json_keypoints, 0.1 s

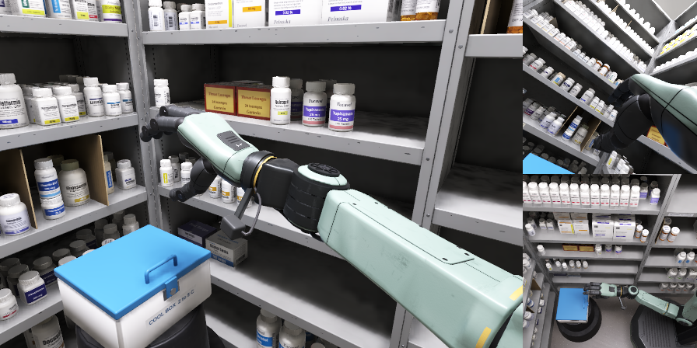R 618 -107 764, 88 0 -47, 47 0 88, 85, tips 19 4 149, 27 108 150, 5 108 150, -16 109 145. Camera 189 234 936, 54 -77 -34, -82 -57 1
{"arm": {"points": [511.8, -106.9, 820.1, 592.9, -106.9, 717.2, 642.5, -106.8, 810.0], "thumb": [19.5, 3.7, 148.7], "index": [27.2, 107.9, 149.9], "middle": [5.2, 108.3, 149.8], "ring": [-16.1, 109.2, 145.4]}}

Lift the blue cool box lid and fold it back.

{"arm": {"points": [511.9, -107.0, 799.8, 593.0, -106.9, 696.9, 642.5, -106.8, 789.6], "thumb": [19.7, 3.2, 148.9], "middle": [5.2, 108.5, 149.8], "ring": [-16.1, 109.0, 145.4]}}
